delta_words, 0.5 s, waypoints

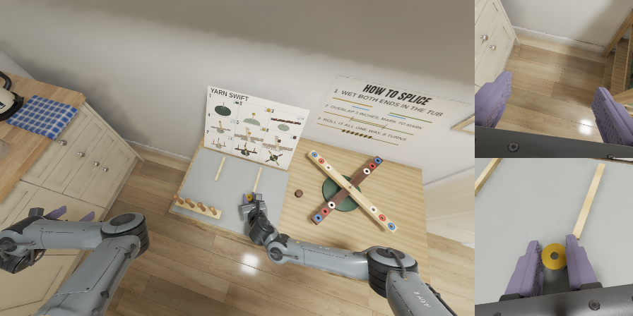R 51 860 219, -15 65 74, 98 0 20, 29. L -593 761 132, 3 74 67, 97 13 -18, 94. Camera 888, 0 90 43, 100 0 0

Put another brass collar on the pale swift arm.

R up 12 close 29 L right 0
